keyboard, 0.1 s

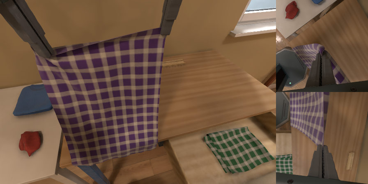R 70 123 346, -6 97 25, -16 -25 95, 2. L -213 142 271, -6 97 24, 25 -22 94, 2. Base. Head -6 46. Camera 1379, 0 72 70, 100 0 0

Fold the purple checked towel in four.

R> a2 f1 w10 x2 L> a2 f1 w10 x2
